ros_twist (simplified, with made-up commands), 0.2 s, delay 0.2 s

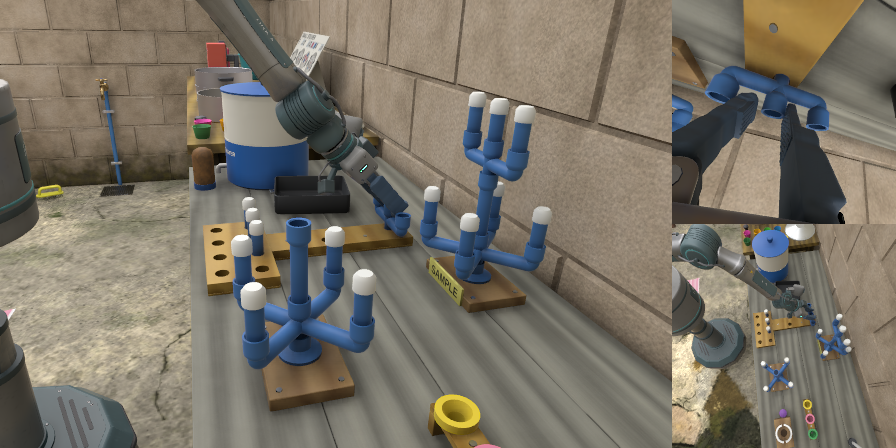R 716 -457 69, 66 -19 -73, 28 96 0, 33. Camera 101 -1097 401, 56 73 -40, 80 -60 2

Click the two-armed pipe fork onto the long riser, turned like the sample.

twist: {linear: {x: 0.000, y: 0.000, z: 0.000}, angular: {x: 0.01, y: 0.01, z: 0.00}}
gripper: {position: 0.000}
